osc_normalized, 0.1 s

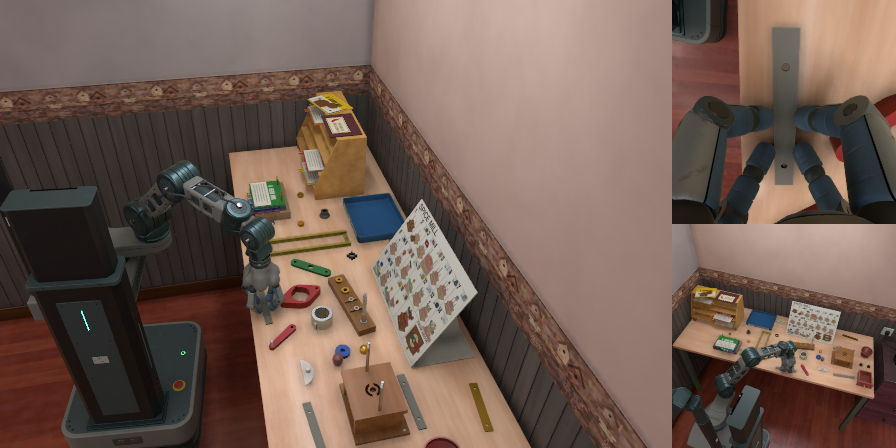R -236 -519 18, 0 0 -100, -56 -83 0, 32, tips 0 -25 158, 26 0 157, 0 26 157, -25 0 157. Base. Camera -1381 -583 1184, 79 -10 -61, -12 -99 1

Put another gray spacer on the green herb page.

[0.000, 0.000, 0.000, 0.000, 0.000, 0.000, 0.71, 0.000, 0.008, 0.000, -0.012, 0.000, 0.000, 0.000, -0.008, 0.000, 0.008, 0.000, 0.000, 0.000, 0.000, 0.000]
